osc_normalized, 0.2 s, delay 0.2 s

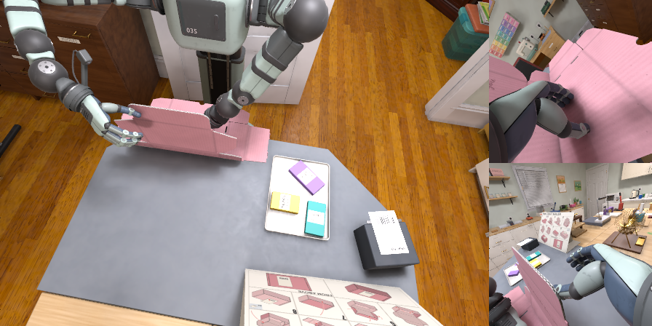R 528 -62 249, -31 78 -55, 93 37 0, 49, tips 13 9 104, 18 70 106, 3 71 105, -10 71 102. L 379 30 14, 0 -1 -100, -17 99 -1, 53, tips 13 -7 104, 18 -73 105, 3 -71 105, -10 -73 102. Base. Camera 856 226 765, -47 -3 -88, -16 99 5

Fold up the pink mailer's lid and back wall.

[0.296, 0.004, -0.173, 0.007, 0.000, 0.004, -0.25, 0.000, 0.000, 0.000, 0.000, 0.000, 0.000, 0.000, 0.000, 0.000, 0.000, 0.000, 0.000, 0.005, 0.004, 0.001, 0.000, 0.000, 0.000, -0.36, -0.001, 0.002, 0.006, 0.000, 0.000, 0.000, 0.000, 0.000, 0.000, 0.000, 0.000, 0.000, 0.000, 0.000, 0.000]
